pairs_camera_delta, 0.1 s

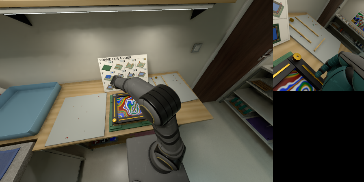R -14 22 680, -4 53 85, 97 -18 17, 20, tips 13 16 104, 13 61 105, 5 37 61. Base. Head -9 49. Camera 654, 0 -66 -75

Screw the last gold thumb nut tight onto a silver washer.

position x=+55 y=-51 z=+41 rotation rx=+4.5 ry=-7.1 rz=-5.8 grip=+3 thumb thumb_x=+0 thumb_y=-2 thumb_z=+0 index index_x=+0 index_y=+3 index_z=+0 middle middle_x=+0 middle_y=+0 middle_z=+1 | base forward=+0 left=+0 turn_left=+0.0 | head pan=+0.0 tilt=-0.1
